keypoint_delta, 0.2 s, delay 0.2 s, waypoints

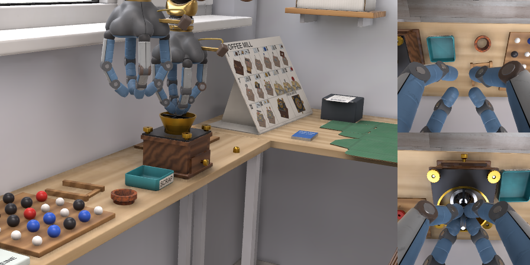R -38 303 1557, 0 100 0, -94 0 -33, 8, tips 0 -14 179, 14 0 178, 0 14 179, -14 0 179. L -121 231 1365, 0 100 0, 32 0 -95, 31, tips 0 25 178, 25 0 178, 0 -25 179, -25 0 179. Camera 461, 1 23 97, 100 -4 0

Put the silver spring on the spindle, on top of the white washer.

R500499501517500504486501494t500492500i508500500m500509500r491500500 L500500499503501498499500506i501501500m500500500r500500500
